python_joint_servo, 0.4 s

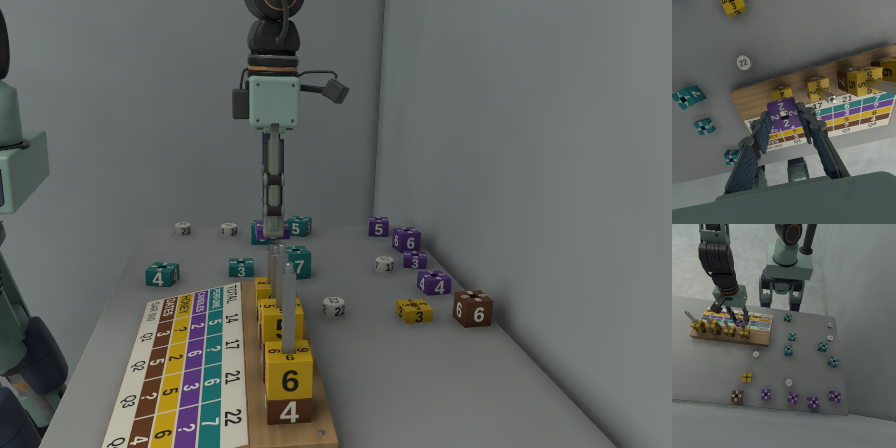R joints 66 37 50 111 -37 50 9, 435 -206 981, 0 0 -100, -9 -100 0, 43. Torso joints 416. Base. Camera 308 -993 1197, 25 93 -27, 97 -25 4
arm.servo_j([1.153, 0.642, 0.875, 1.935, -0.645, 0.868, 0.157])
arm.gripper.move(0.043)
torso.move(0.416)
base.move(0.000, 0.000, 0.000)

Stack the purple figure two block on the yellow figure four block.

arm.servo_j([1.144, 0.651, 0.862, 1.937, -0.656, 0.857, 0.165])
arm.gripper.move(0.032)
